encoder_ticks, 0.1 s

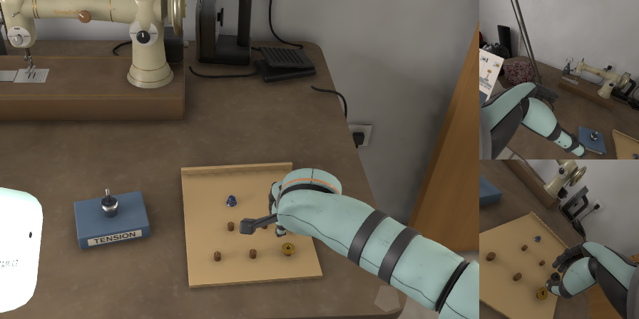R joints 41 87 -25 117 72 -71 76, 561 -362 843, 11 0 -99, 99 -11 11, 23, tips 13 24 103, 20 58 105, 5 60 104. L joints 104 67 -45 140 104 -121 -165, 478 80 1090, 48 -67 -57, -77 -63 10, 81, tips 13 10 103, 18 -89 104, 3 -89 105. Torso joints 131. Base. Camera -40 -180 1511, 75 -14 -65, -15 -99 4
2510,3032,1764,3378,2863,1241,2908,23,13,24,103,20,58,105,5,60,104,3235,2807,1541,3638,3231,670,170,81,13,10,103,18,-89,104,3,-89,105,131,0,0,2048

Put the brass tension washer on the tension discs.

2511,3044,1744,3335,2935,1220,2884,30,13,18,104,20,61,105,5,61,105,3236,2807,1541,3638,3232,669,171,81,13,10,103,18,-89,104,3,-89,105,131,0,0,2048
